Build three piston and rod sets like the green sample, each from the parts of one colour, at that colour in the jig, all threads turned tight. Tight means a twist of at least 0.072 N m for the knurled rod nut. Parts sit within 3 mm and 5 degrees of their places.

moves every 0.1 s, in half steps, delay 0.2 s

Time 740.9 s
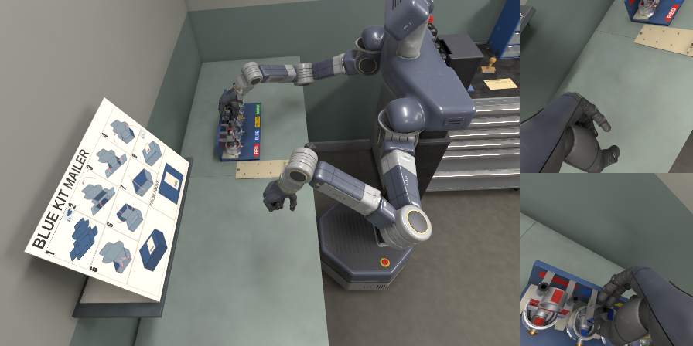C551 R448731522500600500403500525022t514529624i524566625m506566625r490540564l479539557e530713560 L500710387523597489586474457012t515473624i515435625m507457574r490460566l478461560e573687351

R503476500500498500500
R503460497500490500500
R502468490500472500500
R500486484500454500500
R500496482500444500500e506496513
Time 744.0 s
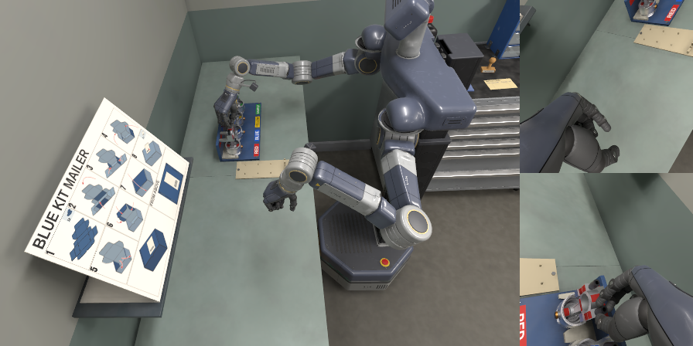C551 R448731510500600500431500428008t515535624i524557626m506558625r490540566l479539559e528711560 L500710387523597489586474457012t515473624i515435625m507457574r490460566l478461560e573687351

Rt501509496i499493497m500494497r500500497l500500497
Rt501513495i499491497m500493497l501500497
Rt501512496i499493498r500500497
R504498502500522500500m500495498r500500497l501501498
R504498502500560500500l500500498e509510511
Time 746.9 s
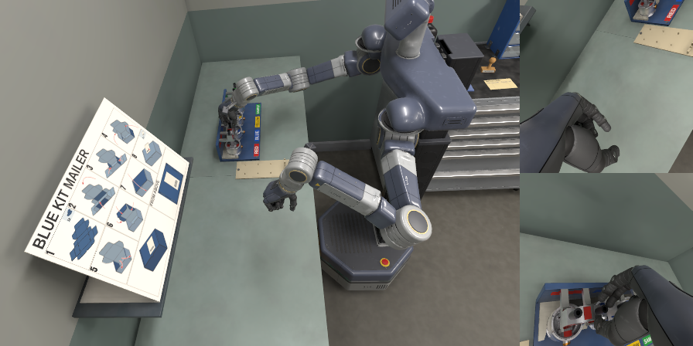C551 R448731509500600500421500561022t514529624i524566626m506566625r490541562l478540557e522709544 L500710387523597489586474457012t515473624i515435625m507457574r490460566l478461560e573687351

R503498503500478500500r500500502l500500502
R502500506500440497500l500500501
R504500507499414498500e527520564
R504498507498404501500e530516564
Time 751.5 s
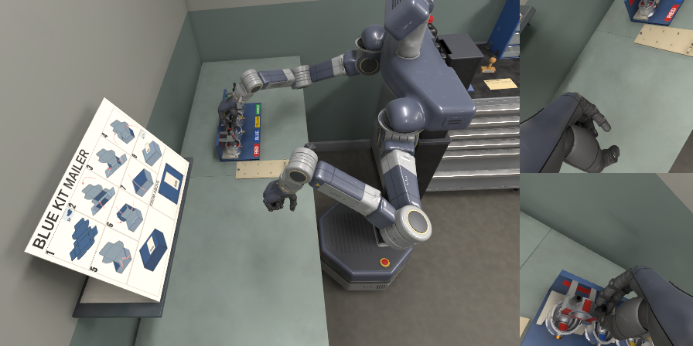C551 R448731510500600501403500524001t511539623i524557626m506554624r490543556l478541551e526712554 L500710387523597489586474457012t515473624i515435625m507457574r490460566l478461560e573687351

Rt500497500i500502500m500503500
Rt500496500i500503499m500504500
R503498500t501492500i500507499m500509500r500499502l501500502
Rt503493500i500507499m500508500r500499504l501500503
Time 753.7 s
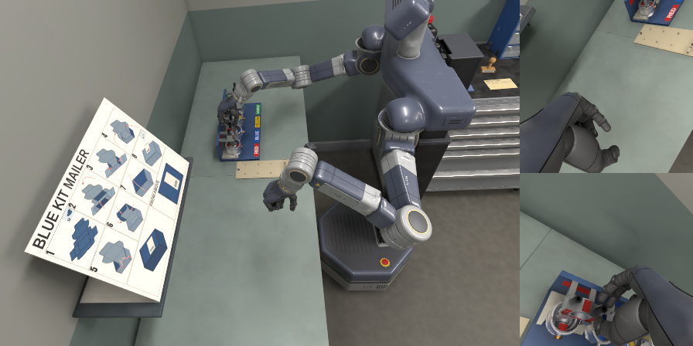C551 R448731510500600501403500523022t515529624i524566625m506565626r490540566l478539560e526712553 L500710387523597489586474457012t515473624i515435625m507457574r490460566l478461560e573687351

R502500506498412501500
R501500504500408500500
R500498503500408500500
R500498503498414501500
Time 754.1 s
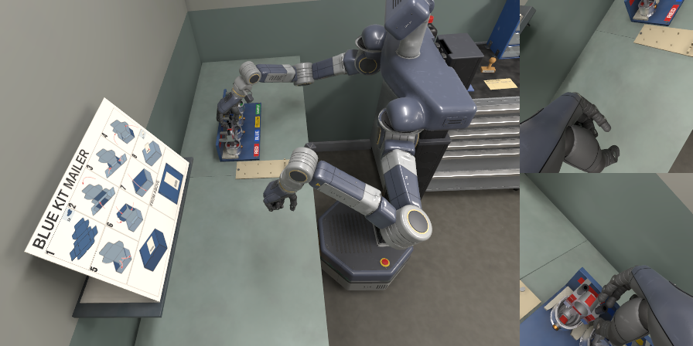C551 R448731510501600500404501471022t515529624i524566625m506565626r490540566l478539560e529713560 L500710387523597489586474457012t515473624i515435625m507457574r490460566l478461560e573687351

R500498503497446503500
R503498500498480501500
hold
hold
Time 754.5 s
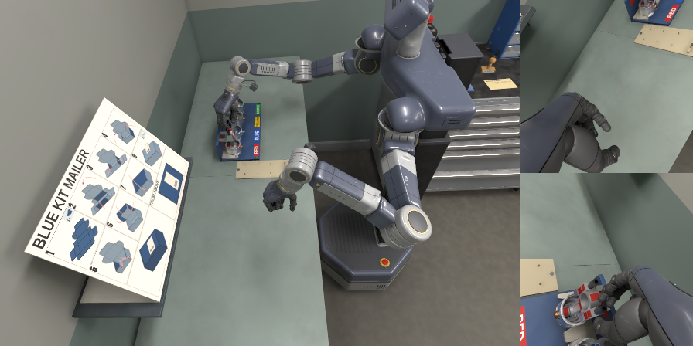C551 R448731510500600499430500429022t515529624i524566625m506565626r490540566l478539560e529710561 L500710387524597489586474457012t515473624i515435625m507457574r490460566l478461560e573687351

Rt500504500i500496500m500495500
Rt500505500
Rt500505500i500496500m500494500
Rt500505500i500495500m500494500
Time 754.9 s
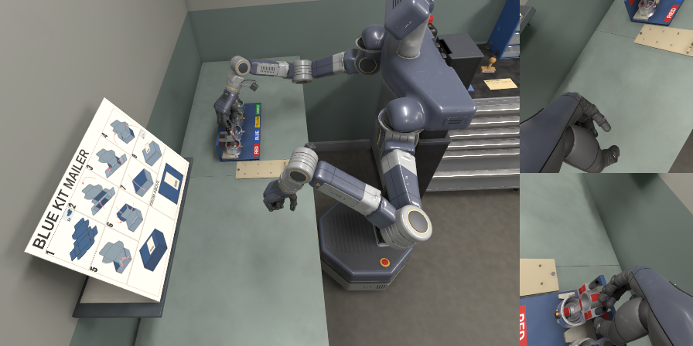C551 R448731510500600500430500429018t515530624i524564625m506563626r490540566l478539560e528710561 L500710387523597489586474457012t515473624i515435625m507457574r490460566l478461560e573687351

Rt500504500m500494500
Rt500504500i500495500m500494499
Rt500501500i500499500m500498499
Rt501508498i499497499m500496498r500500499l501500499
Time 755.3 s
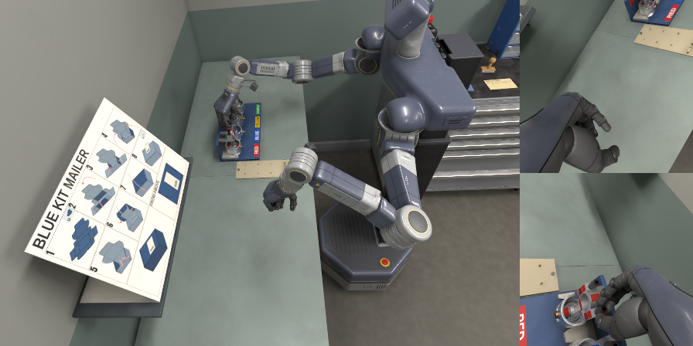C551 R448731510500600500430500429008t515535625i524559625m506557626r490540566l478539560e528710561 L500710387523597489586474457012t515473624i515435625m507457574r490460566l478461560e573687351

R503500503t502515494i499494497m499493496r500500497l501500497
Rt502520492i498491496m499490495
R503498503500506500500t502516494i499492497m499492496r500500497
R503498500500538500500t501512496m500494498r500500497l501500498e505504509
R503498500500574500500i498491497m501497499l501500498
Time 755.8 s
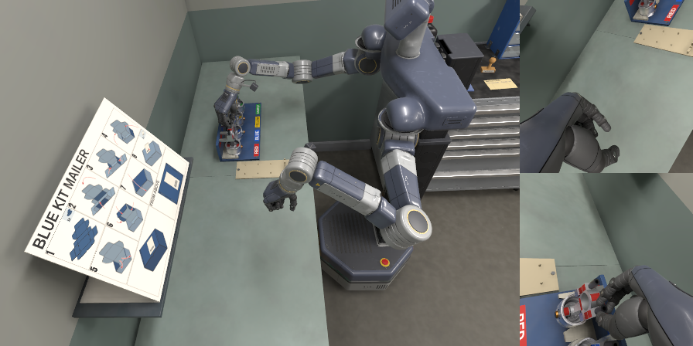C551 R448731510500600500430500429003t515538624i524559625m506555625r490540564l479539557e529710561 L500710387523597489586474457012t515473624i515435625m507457574r490460566l478461560e573687351

R506498500500590500500r500500497l500500498
R504498499500592500500t503514495m500495497r500500497l500500498
R503498500500592500500t504513495l500500498
R503498500500586500500t506514495i498491497m499492496r500501498l500501498
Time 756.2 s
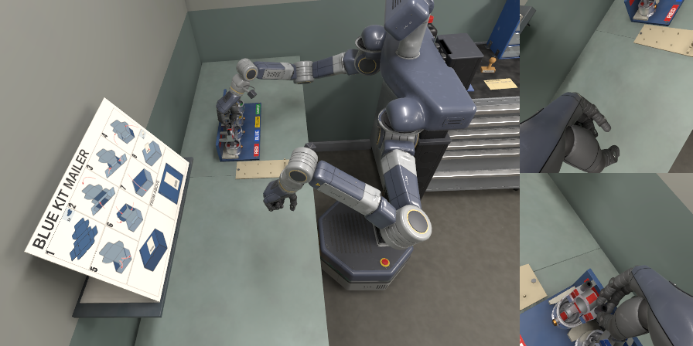C551 R448731510500600500406500467002t513539624i524558625m506554625r490540561l479539555e530712561 L500710387523597489586474457012t515473624i515435625m507457574r490460566l478461560e573687351

R503498500500554500500t508512496i498492498m500493497l500501498
R503498500500520500500t508514495i498491497r499501498e491488489
Rt509512496i498492497m500495498r499501498l500501499
Rt509514495i497491496m499494497
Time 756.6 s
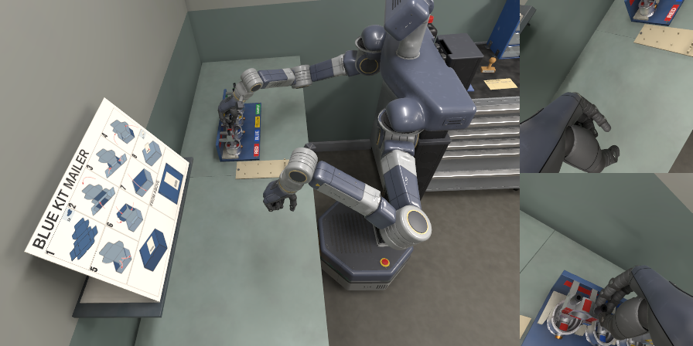C551 R448731510500600500402500521001t511539623i524557625m506554624r491540558l479540553e526712554 L500710387524597489586474457012t515473624i515435625m507457574r490460566l478461560e573687351

Rt507512496i498493497m499495498
Rt502504499i499498499m500498499r500500501
Rt500499500i500501500m501501500l500499500
Rt500498500i500502500m501503500
Rt501497500i500503500m500504500
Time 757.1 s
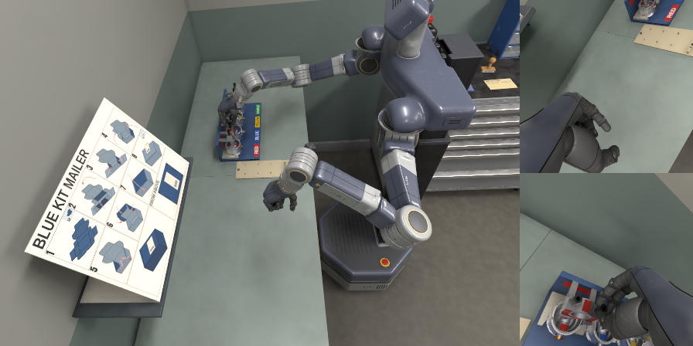C551 R448731510500600500403500525001t511539623i525557625m506554625r490541556l478541551e526711554 L500710387523597489586474457012t515473624i515435625m507457574r490460566l478461560e573687351

Rt501496500i500504500m500504500
Rt502492500i500507500m500510500r500500503l501499502
Rt503493501i499505500r500499504l501499505
Rt503495501i499502500m500506500
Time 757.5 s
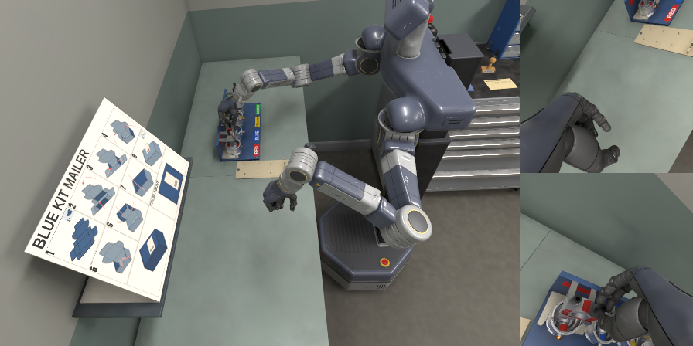C551 R448731510500600500403500525008t511536623i525561625m506558625r490541557l478540551e526711554 L500710387523597489586474457012t515473624i515435625m507457574r490460566l478461560e573687351

Rm500501501r500498504
Rl500500502
Rt501499500r500500502
Rr500500502l500500502
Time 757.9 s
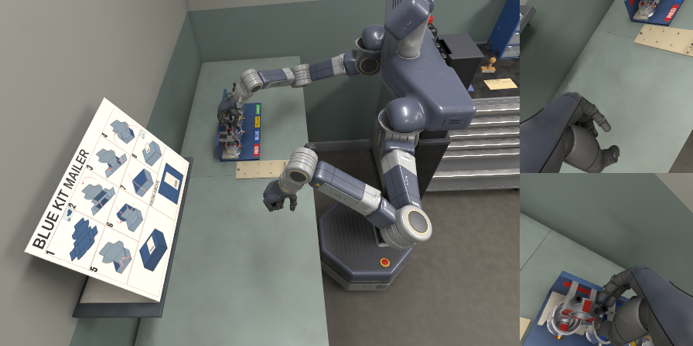C551 R448731510500600500403500525022t514529624i524565625m507566625r490540562l479539556e526711554 L500710387523597489586474457012t515473624i515435625m507457574r490460566l478461560e573687351

hold
Rr500500502l501500502
R503494503r500501501
R501478502500498500500r500501501
R502462499500492500500
R501468492500472500500
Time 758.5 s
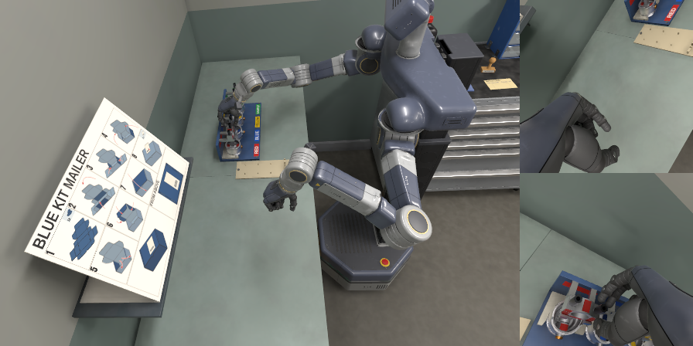C551 R448731510500600500403500525022t515528624i524565625m507565626r490539566l479539559e526711554 L500710387523597489586474457012t515473624i515435625m507457574r490460566l478461560e573687351

R501484486500454500500
R501494483500444500500
R503496482498442501500
R501498483498444501500
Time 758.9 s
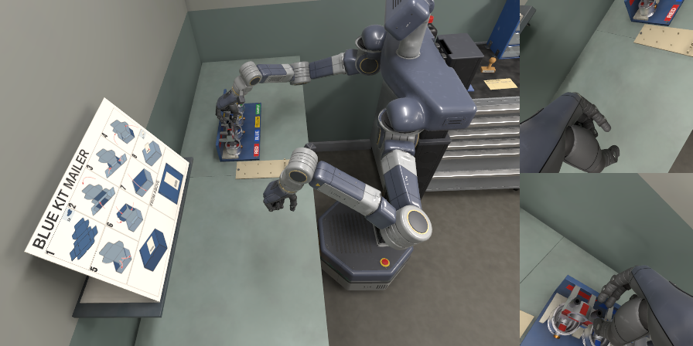C551 R448725508501600500400501505022t515528624i524565625m507565626r490540566l479539559e525708556 L500710387523597489586474457012t515473624i515435625m507457574r490460566l478461560e573687351

R501498483500444500500e498490507
R500498482500442500500
R500498482498444501500
R501506483498450501500
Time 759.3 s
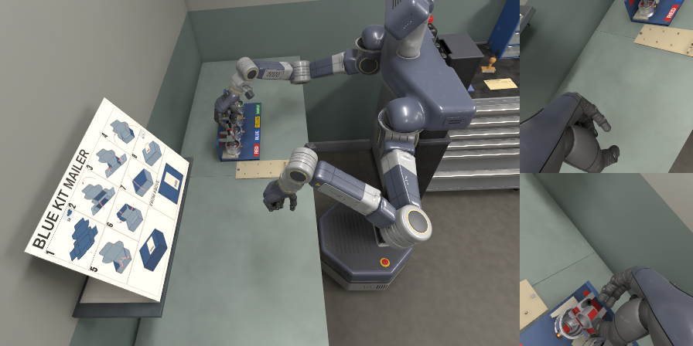C551 R448725503501600500407501463022t515528624i524565625m507565626r490540566l479539559e526708558 L500710387523597489586474457012t515473624i515435625m507457574r490460566l478461560e573687351

R502516487500458500500
R503528495500476500500
R503532500
R503522503
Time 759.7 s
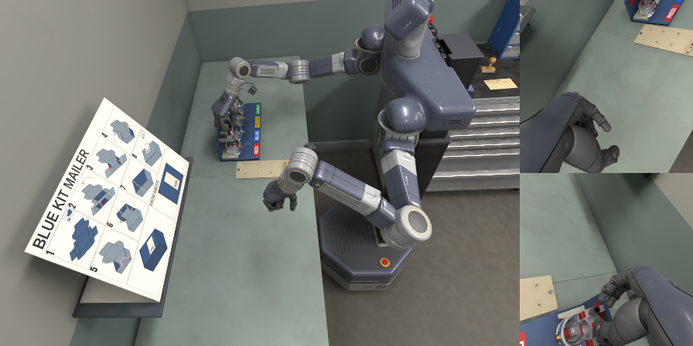C551 R447726499501600500428500431022t515528624i524565625m507565626r490540566l479539559e525707556 L500710387523597489586474457012t515473624i515435625m507457574r490460566l478461560e573687351

hold
hold
R503498500
hold
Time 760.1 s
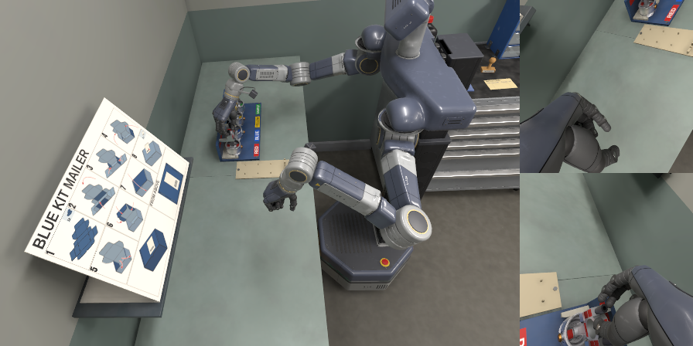C551 R447731499500600500430500429022t515528624i524565625m507565626r490540566l479539559e526709555 L500710387523597489586474457012t515473624i515435625m507457574r490460566l478461560e573687351

hold
Rt500505500i500496500m500494500
hold
Ri500495500m500494499
Rt500504500i500495500m500494499
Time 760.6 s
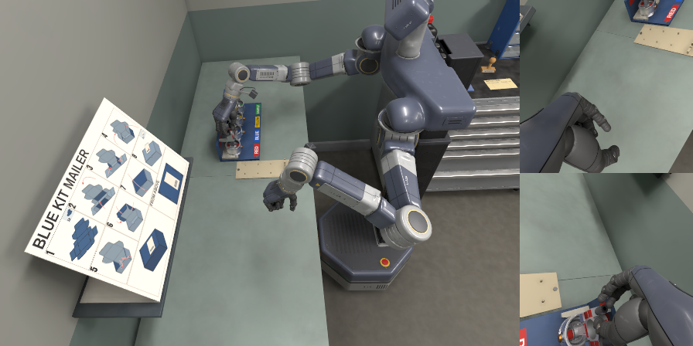C551 R447731499500600500430500429018t515530624i524563625m507562626r490540566l479539559e526709555 L500710387523597489586474457012t515473624i515435625m507457574r490460566l478461560e573687351

Rt500504500i500495500m500494500
Rt500504500i500495500
Rt500504500i500498500m500501500
Rt501506498i499497499m499496498r500500499
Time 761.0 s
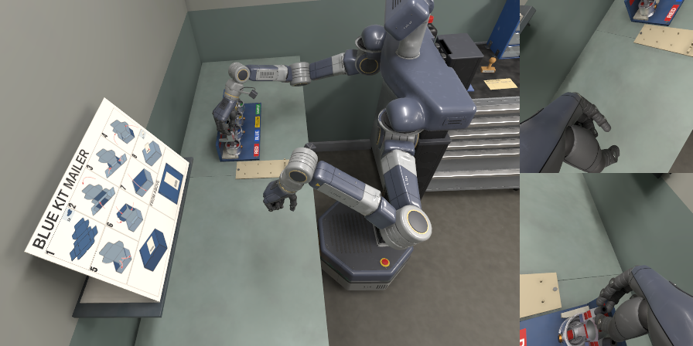C551 R447731499500600500430500429008t515535624i524558626m507556626r490540566l479539559e526709555 L500710387523597489586474457012t515473624i515435625m507457574r490460566l478461560e573687351

Rt501514495i498494497m499492496r500500497l500500498
hold
R503498503500520500500r500500497l501500497
R504498502500560500500i498492498m500493497r500500497
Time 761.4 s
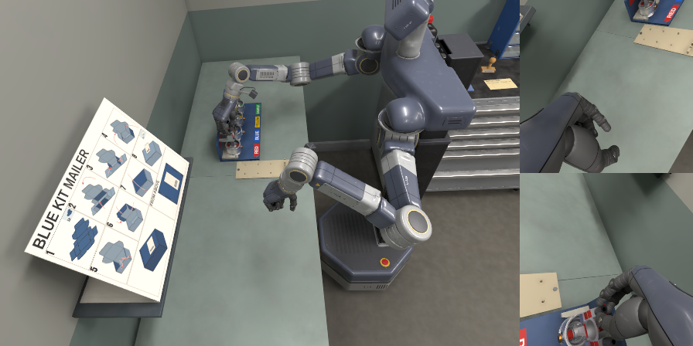C551 R447731499500600500430500429004t515537624i524557625m506555625r490540564l479539558e525709555 L500710387523597489586474457012t515473624i515435625m507457574r490460566l478461560e573687351

R504498502500588500500t502512496r500500497l501501497
R504498502500596500500r500500497e493500482
R504500499500598500500t504513496m499491496r500500497l500500498
R503500500500598500500t505514495m499490495r500501497l500500498
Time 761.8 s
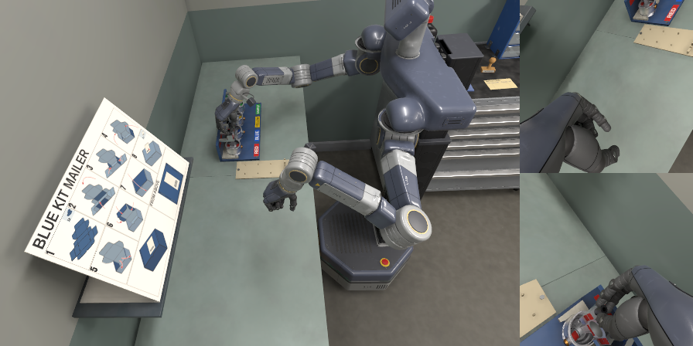C551 R448731499501600500405500469004t513537624i524557626m507556626r490540561l479540555e527712555 L500710387523597489586474457012t515473624i515435625m507457574r490460566l478461560e573687351

R503500500500598500500t506517494i498492497m499489494l500500498
R503498500502598499500t507518493m499488494l500501498e471468422
R503498500502576499500t508518493i498492496r499501499
R504498502500536500500t510518493r499501499l500501499
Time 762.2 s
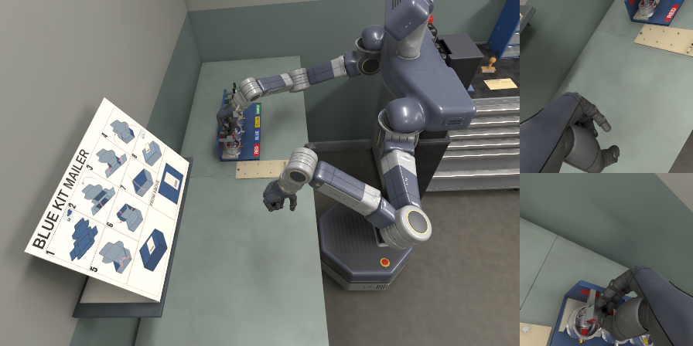C551 R448731498500600499409500540003t511538624i524555625m506556626r491541558l479540553e522709545 L500710387523597489586474457012t515473624i515435625m507457574r490460566l478461560e573687351

R504498502i498491496l500501499
hold
R504498502500500500500t511516494r500501499
hold
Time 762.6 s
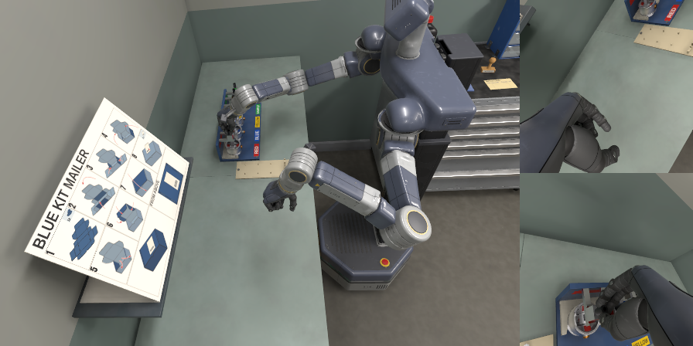C551 R448731498500600500421500562002t510539623i524555625m506555626r490541557l478541552e520706537 L500710387524597489586474457012t515473624i515435625m507457574r490460566l478461560e573687351

Rt506508497i498495498m500494497
Rt499500500i499500500m500500501r500499501
Rt500499500i500502500m500502500
Rt500498500i500503500m500503500
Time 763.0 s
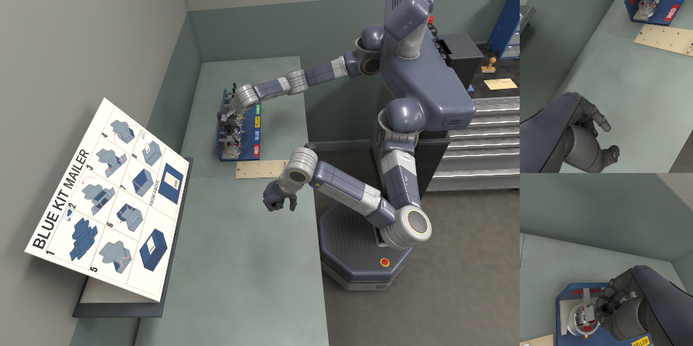C551 R448731498500600500421500562002t510538623i524556625m506555625r490542556l478542551e520706537 L500710387523597489586474457012t515473624i515435625m507457574r490460566l478461560e573687351

Rt501497500i500503500m500504499
Rt502492500i500507500m500509499r500500502l500499501
Rt503493501i500508500r500499504l501497503
Rt504495501i500505500m500505500l500498505
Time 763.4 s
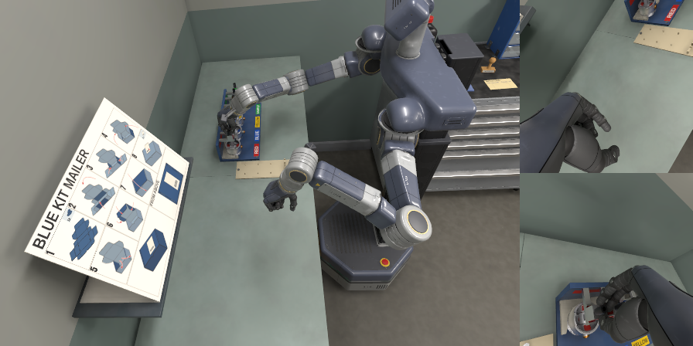C551 R448731498500600500421500562009t510535623i524560625m506559625r490541557l478541551e520706537 L500710387523597489586474457012t515473624i515435625m507457574r490460566l478461560e573687351

Rt503498501r500500506l500499503
Rr500500505l500500502
Rt501499500i499499500r500501503l501500502
Rr500500502
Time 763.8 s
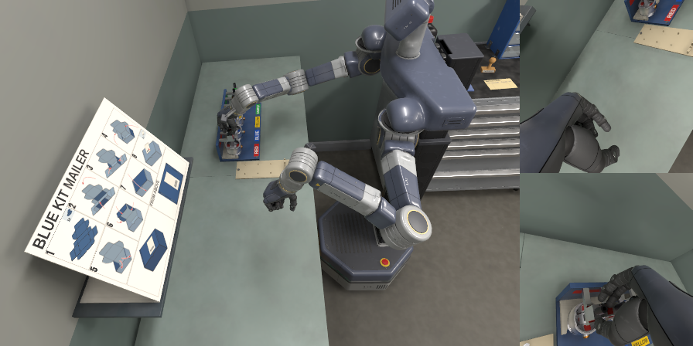C551 R448731498500600500421500562022t514529624i524566625m506566625r490540563l478539555e520706537 L500710387523597489586474457012t515473624i515435625m507457574r490460566l478461560e573687351

hold
Rt501500500l500500502
hold
R501498502500480500500l500500502
R501500502500442500500
R502500506500414500500e521522569
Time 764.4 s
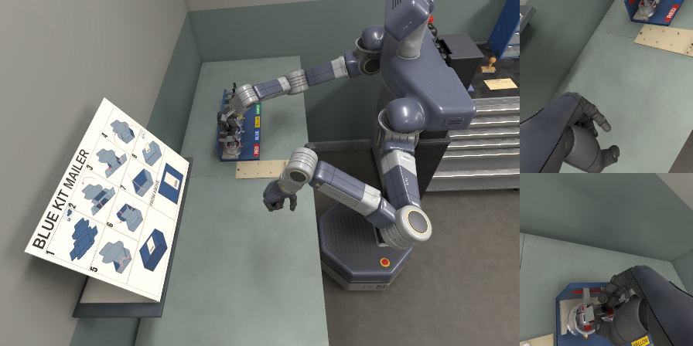C551 R448731498500600500421500562022t515528624i523565625m506566625r490540566l479539558e520706537 L500710387523597489586474457012t515473624i515435625m507457574r490460566l478461560e573687351

R502498506500404500500
R502498506500402500500
R503498503497402500500e518506545
R501500502497402500500
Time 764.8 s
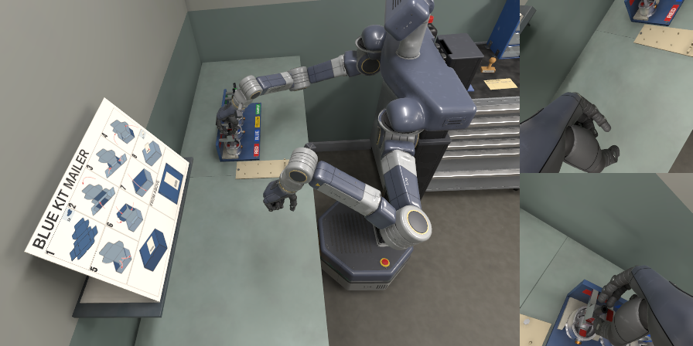C551 R448731498501600501401501510022t515528624i523565625m506566625r490540566l479539559e524710549 L500710387523597489586474457012t515473624i515435625m507457574r490460566l478461560e573687351

R500498503498404501500
R500498503498426501500
R500496503498464501500
hold
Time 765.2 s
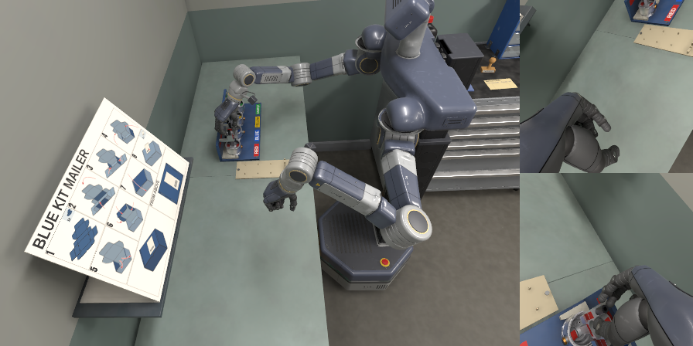C551 R448731499501600501419501441022t515528624i523565625m506566625r490540566l479539559e526710556 L500710387523597489586474457012t515473624i515435625m507457574r490460566l478461560e573687351

R504498502500498500500
hold
hold
hold
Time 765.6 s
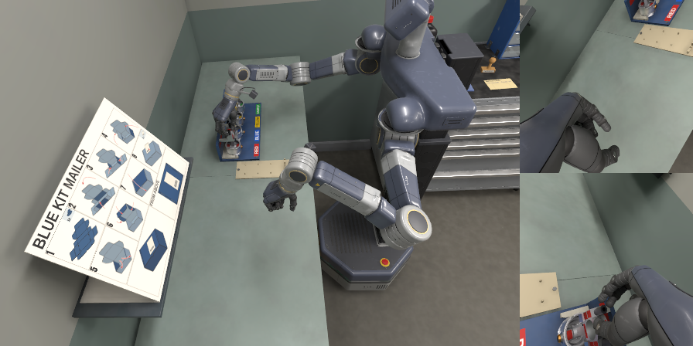C551 R447731499500600500430500429022t515528624i523565625m506566625r490540566l479539559e525709555 L500710387523597489586474457012t515473624i515435625m507457574r490460566l478461560e573687351

R504500502499498498500
hold
hold
hold
Rt500504500i500496500m500495500
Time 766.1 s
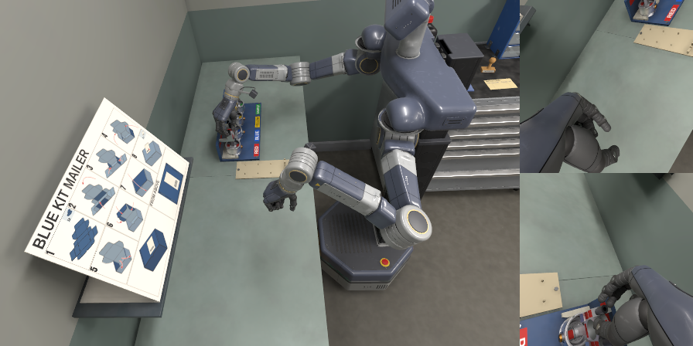C551 R448731499501600500431500428022t515528624i523565625m506566625r490540566l479539559e525709555 L500710387523597489586474457012t515473624i515435625m507457574r490460566l478461560e573687351

hold
Rt500504500i500496500m500495500
Rt500504500i500496500m500495500
Ri500496500m500495500
Rt500504500i500496500m500495500
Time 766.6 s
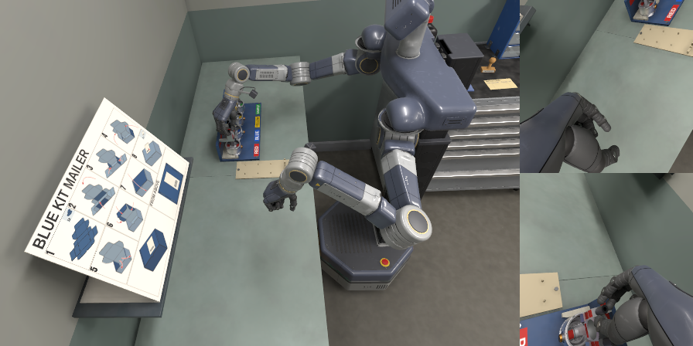C551 R448731499501600500431500428014t515532624i523561625m506561625r490540566l479539559e525709555 L500710387523597489586474457012t515473624i515435625m507457574r490460566l478461560e573687351

Rt500504500i500495500m500499500
Rt500504500i500501500
Rt500506498i499497499m500496498
Rt501511496i499494498m500492497r500500497l501500497
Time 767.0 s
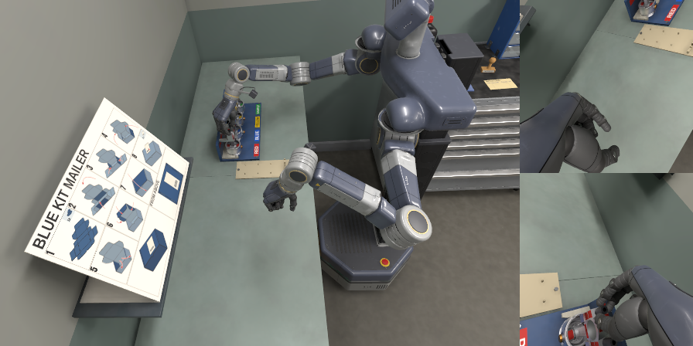C551 R447731499501600500431500428007t515535624i524558626m506557626r490540566l479539559e525709555 L500710387523597489586474457012t515473624i515435625m507457574r490460566l478461560e573687351

R503500503500520500500t501512495i499492497m500491496
R504500502500558500500t501512496i499492497m500491496r500500497
R504498502500584500500r500500497l501500497e504508502
R504498502500592500500t503513496m499491496
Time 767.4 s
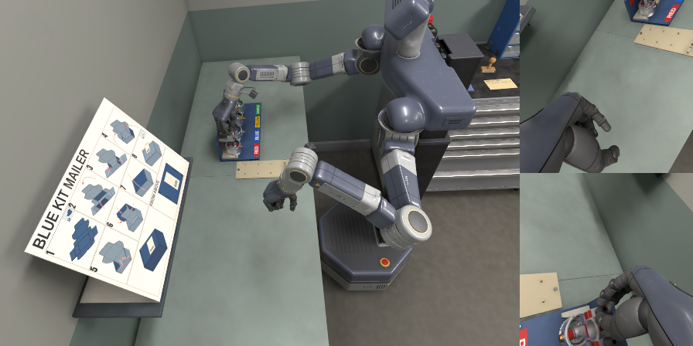C551 R447731499501600500427501432005t515537624i524557625m506557626r490540564l479539557e526709555 L500710387523597489586474457012t515473624i515435625m507457574r490460566l478461560e573687351

R504498502500592500500t505516495m499489495r500500497
R503500500500592500500t506516494i498493497m498488494r500500497l500500498
R503498500501572502500t507513495i498494498m499489495l500500498
R504498502501536502500t509515495i498494498m499487494r500501497l500501498
